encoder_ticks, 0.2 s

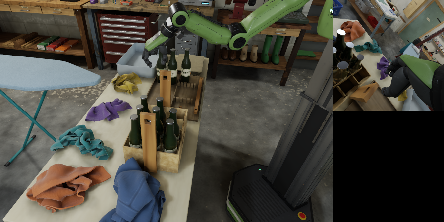R joints 41 19 76 -89 8, 638 -361 334, -15 -14 -98, 93 -35 -9, 41, tips 15 19 124, 24 75 126, 6 75 126, -10 41 66. Torso joints 931. Base. Camera 966 481 773, -32 -72 -61, -92 40 1
2513,2265,2917,1039,2137,41,15,19,124,24,75,126,6,75,126,-10,41,66,931,0,0,2048

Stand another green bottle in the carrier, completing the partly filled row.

2508,2315,2912,1006,2214,41,15,19,124,24,75,126,6,75,126,-10,40,65,931,0,0,2048
